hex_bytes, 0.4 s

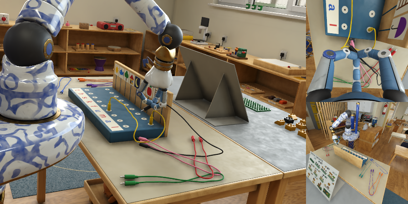R 40 364 1111, -11 96 25, 99 9 10, 2, tips 0 -7 130, 9 3 133, -9 3 133. Base. Camera 1244, 4 30 95, 99 -12 0

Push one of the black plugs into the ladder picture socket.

B557FE8543717F9524FFF8008207EB7CD7E27DA8277F27DD800800800
